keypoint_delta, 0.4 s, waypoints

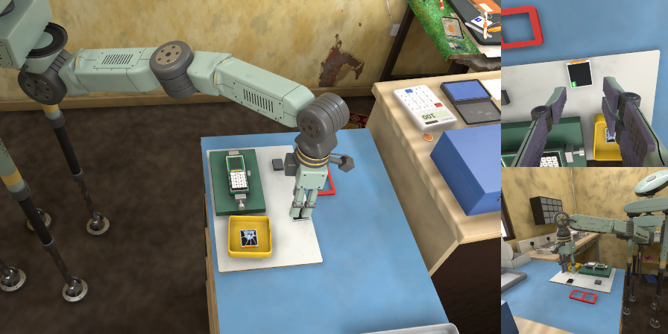R 162 782 548, 0 100 0, 3 0 -100, 44. Camera 853, 6 78 63, 100 -7 0

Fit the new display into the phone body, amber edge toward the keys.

R511516507491499499511499501
